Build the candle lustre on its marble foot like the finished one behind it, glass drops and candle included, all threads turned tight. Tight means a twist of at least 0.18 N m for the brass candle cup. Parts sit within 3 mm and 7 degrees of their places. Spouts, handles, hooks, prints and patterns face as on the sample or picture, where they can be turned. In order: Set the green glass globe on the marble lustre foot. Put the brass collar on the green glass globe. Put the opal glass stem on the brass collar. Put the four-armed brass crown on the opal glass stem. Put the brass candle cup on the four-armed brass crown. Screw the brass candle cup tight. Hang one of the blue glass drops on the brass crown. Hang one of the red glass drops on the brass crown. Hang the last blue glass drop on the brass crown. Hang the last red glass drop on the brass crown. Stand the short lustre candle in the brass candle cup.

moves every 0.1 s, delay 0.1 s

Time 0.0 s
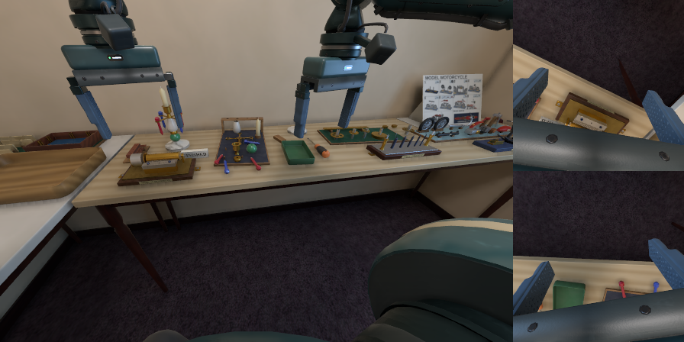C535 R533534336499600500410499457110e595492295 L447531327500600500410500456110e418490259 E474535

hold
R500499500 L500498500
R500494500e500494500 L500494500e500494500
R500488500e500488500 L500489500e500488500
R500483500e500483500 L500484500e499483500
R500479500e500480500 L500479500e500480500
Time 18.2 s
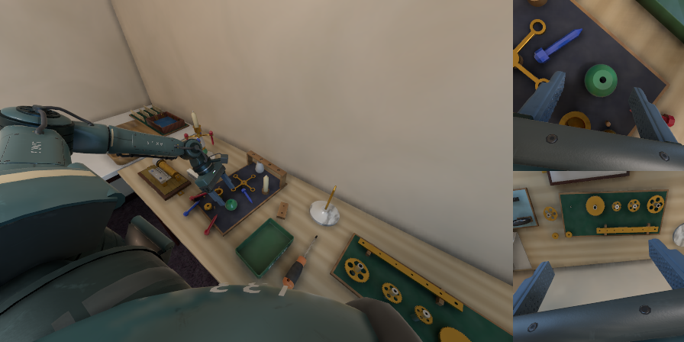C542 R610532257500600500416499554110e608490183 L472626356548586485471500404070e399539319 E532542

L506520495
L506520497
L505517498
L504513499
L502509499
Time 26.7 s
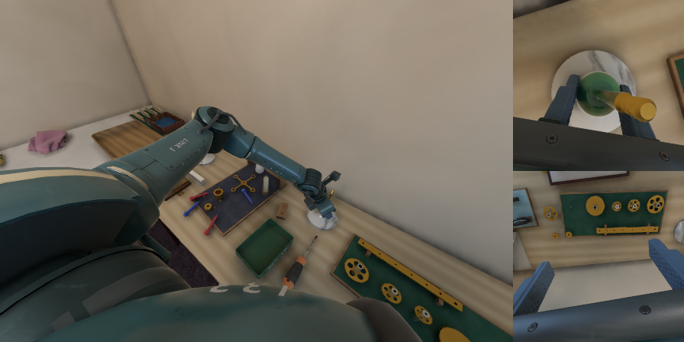C542 R610532257500600500416499554110e608490183 L563634345548586515531500405044e473547338 E532542

L500501500500500501517
hold
L500501500500500500500
hold
hold
L500499500
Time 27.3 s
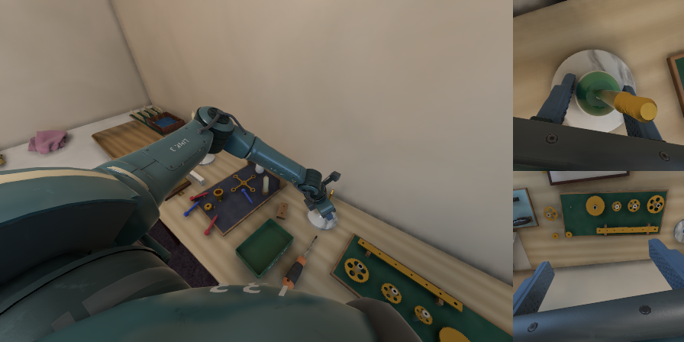C542 R610532257500600500416499554110e608490183 L563635345548587515531500405057e473547338 E532542

hold
L498495500
L494490499
L489482497
L483476496e482481505
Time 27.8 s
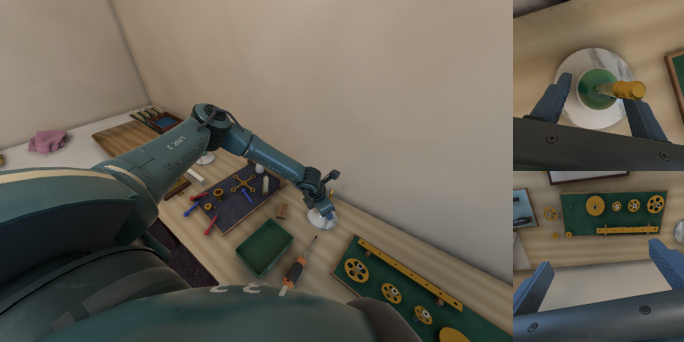C542 R610532257499600500416499554110e608490183 L561632344547587515531500405061e471546338 E532542

Re500500500 L474474497500499500500e473479506
Re499502501 L466476499500499500503e464481505
L457481500500498500500e455487503
L451483503500498499500e449486500
L448488503500498499500
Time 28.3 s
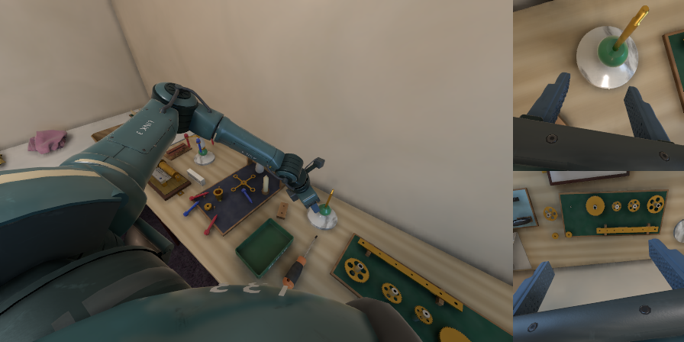C542 R610532257499600500416499554110e608490183 L543619344548586517533500406064e454536341 E532542

L448491503500497499500
L447496503500497500500
L448496504500498500500e441507481
L448497504500498500500e442511476
L446498504500497500500e443511470
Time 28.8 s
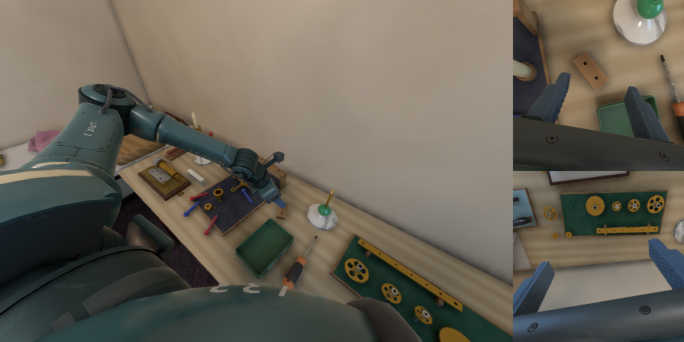C542 R610532257499600500416499554110e608489183 L515615345548585519537500407064e424534335 E532542

L446499506501497499500
L446502505
L447503505500498500500
L447505505500497500500
L447506506500497500500
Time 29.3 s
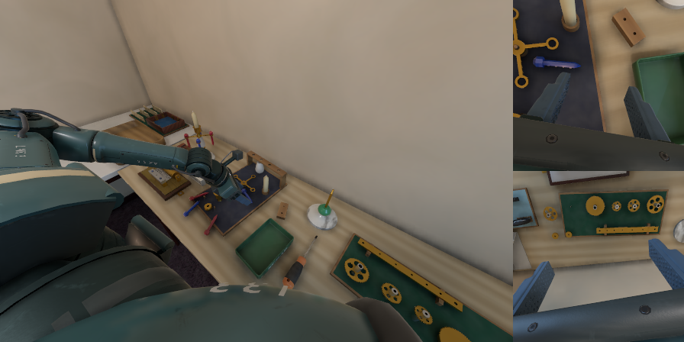C542 R610532257499600500416499554110e608490183 L483616348548585523542500409064e392540310 E532542

L448508506500497500500
L449511505501498500500
L451514505501498500500
L457516505
L464517505500499500500
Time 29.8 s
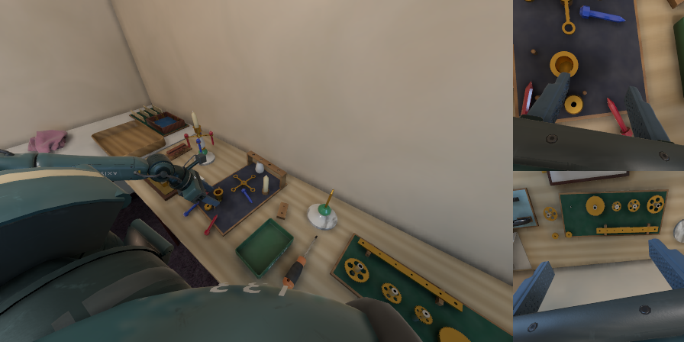C542 R610532257499600500416499554110e608490183 L459621351548584525546500411064e382541294 E532542

L474514504
L485510502
L493505501
hold
hold
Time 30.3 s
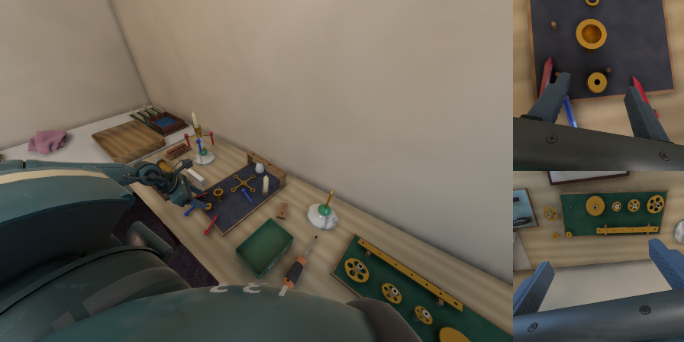C542 R610532257499600500416499554110e608490183 L449626352548584526547500412064e380541289 E532542

hold
L502503500500500500484
L503507500
L504513501
L505517501e507496519
L505519502e509496522
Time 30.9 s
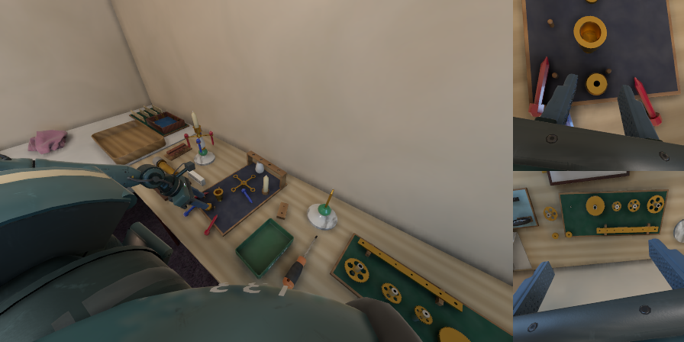C542 R610532257500600500416499554110e608490183 L450630352548584526547500412048e381541292 E532542

L506519502
L505516502
L503512501
L501508501
L501504501
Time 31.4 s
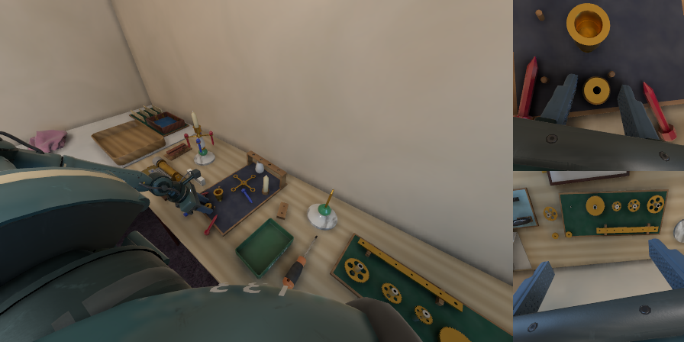C542 R610532257500600500416499554110e608490183 L453639353548584526547500412048e386541302 E532542

hold
hold
L500500500500500500460
L500500500500500500460
L500500500500500500460
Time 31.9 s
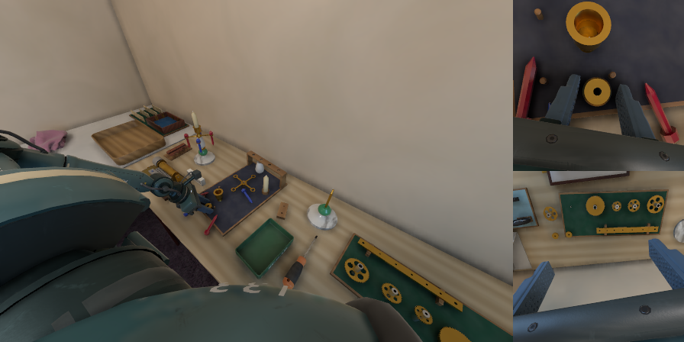C542 R610532257500600500416499554110e608490183 L453639353548584526547500412038e386541303 E532542

L500500500500500500466
hold
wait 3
L500496500
L501490500
L507481499
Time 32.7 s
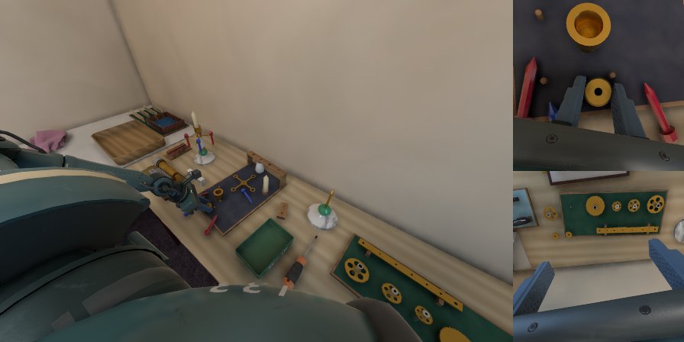C542 R610532257500600500416499554110e608490183 L453638353548584526547500412030e386541302 E532542

L514474498500501500500
L525470497500502500500
L534469496500502499500
L541471496500503499500
L544474495500503500500
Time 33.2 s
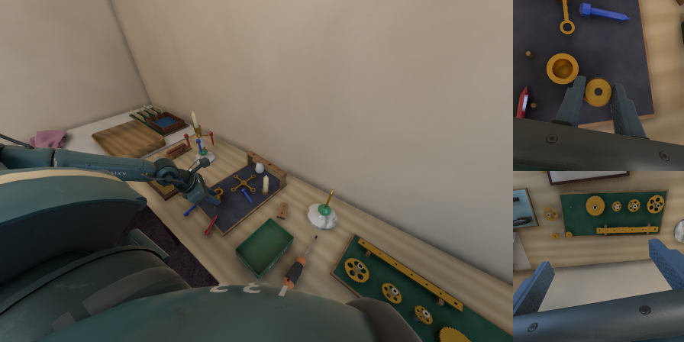C542 R610532257500600500416499554110e608490183 L465624352549584524545500410030e385540300 E532542

L546477494500502500500
L547478494500502500500
L547480495500503499500
L547482495500503499500
L548483494500502500500
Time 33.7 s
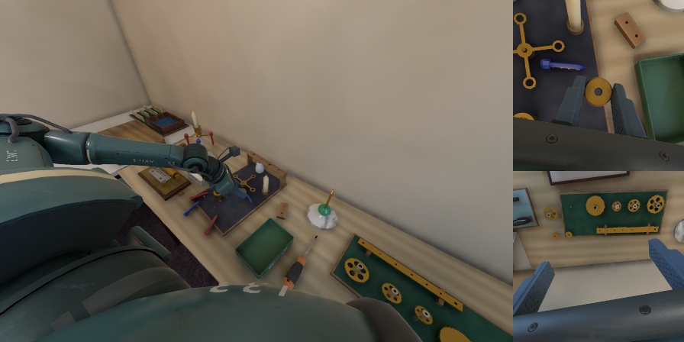C542 R610532257500600500416499554110e608490183 L489612349550584522540500408030e393541313 E532542

L549483494500502500500
L549485494500502500500
L549487494500503500500
L550488494e544495527
L550488494500502499500
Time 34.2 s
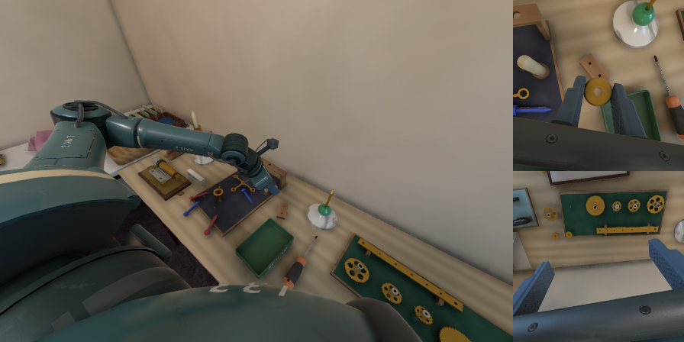C542 R610532257500600500416499554110e608490183 L516604346550584520536500407030e413541329 E532542

L550489494500503499500
L549492493500503500500
L549494494500502500500
L548496494500502500500
L543498494e543499505
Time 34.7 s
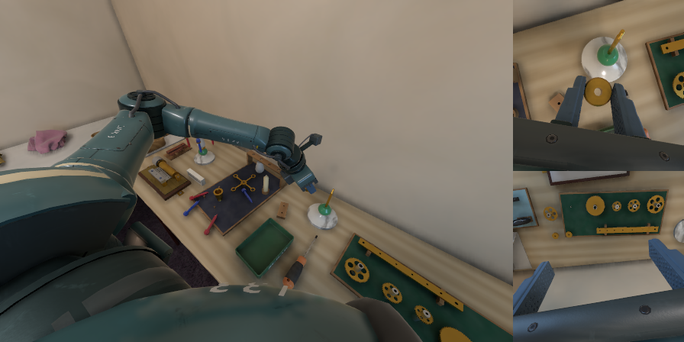C542 R610531257500600500416499554110e608489183 L546599342551584517531500405030e444540340 E532542

L536499496e538499502
L526500497e526499501
L516501498
L507500500
L502499500
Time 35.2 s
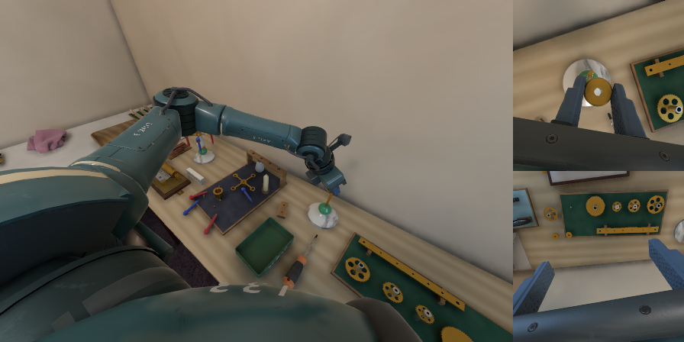C542 R610530257499600500416499554110e607489183 L558598340552584517531500405030e456538341 E532542

hold
hold
L502501502
L504502505
L508502508
L509503509
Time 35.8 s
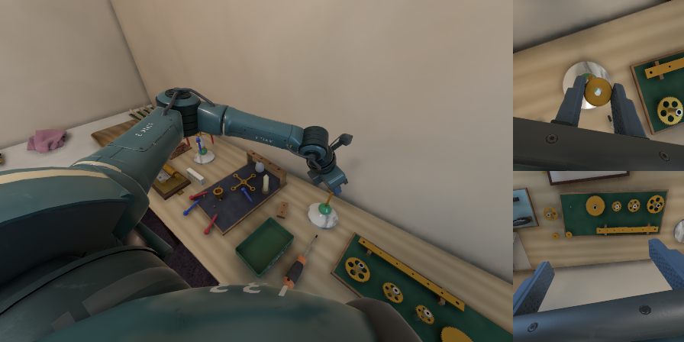C542 R610530257500600500416499554110e607489183 L559598342551584517531500405030e457539341 E532542

L508504508
L504505505
L502507502501500500500
L500509500
L500510500
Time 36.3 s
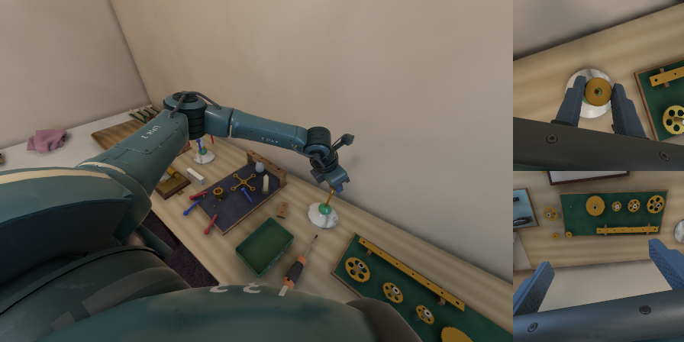C542 R610530257500600500416499554110e607489183 L562601345552584517531500405030e460541340 E532542

L500512500
L500515500
L500517500
L500522500
L500526500
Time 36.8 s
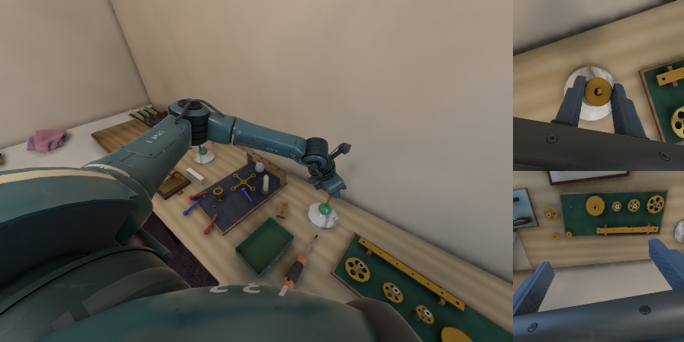C542 R610530257500600500416499554110e607489183 L562608345551584517531501405030e461544340 E532542

L499527500
L499526500e504511498
L500522499
L500516499
L500509500
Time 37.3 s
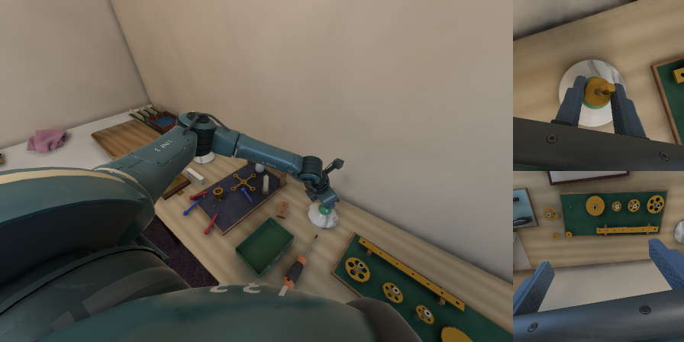C542 R610530257500600500416499554110e607489183 L562622345552584517531501405030e463551339 E532542

L499504500
L499502500
hold
hold
L500502500500500500515
hold
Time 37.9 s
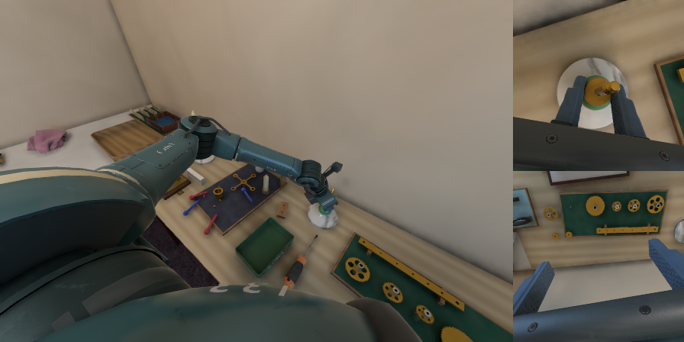C542 R610530257500600500416499554110e607489183 L562624345552584518531501405030e463553339 E532542

hold
hold
L498497500
L496493499
L491486497
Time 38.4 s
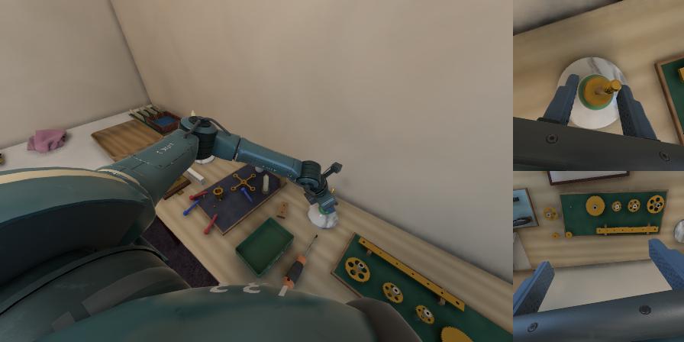C542 R610530257499600500416499554110e607489183 L562624345552584518531501405045e462552339 E532542

L483478494
L474473493500502500500
L466471492499504500500
L461474494499509500530e456478500
L460479499500517500500
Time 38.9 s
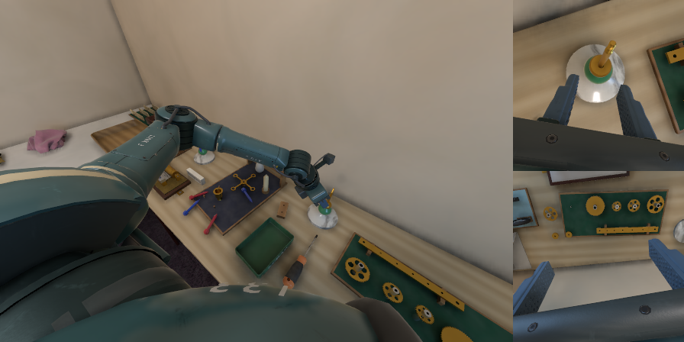C542 R610530257499600500416499554110e607489183 L549611341553584515527500404046e445544340 E532542

L461485503500523499500
L465490506500526499500
L467493510499527498500
L465496515499527497500
L460498519499525495500
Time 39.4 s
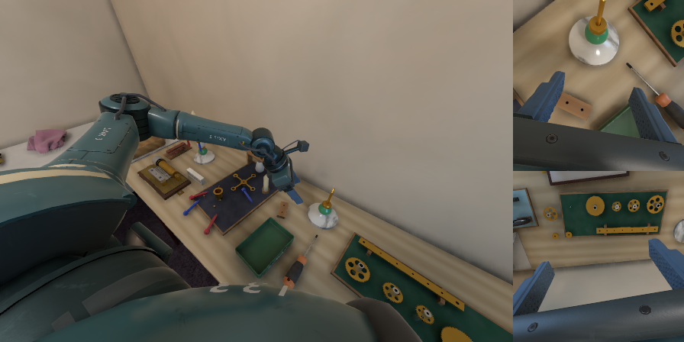C542 R610530257499600500416499554110e607489183 L531605344556583494488500401075e428540337 E532542

L459501525498517493500
L460504531497508492500
L464507535498497492500
L469509537498486492500
L475511536498478492500
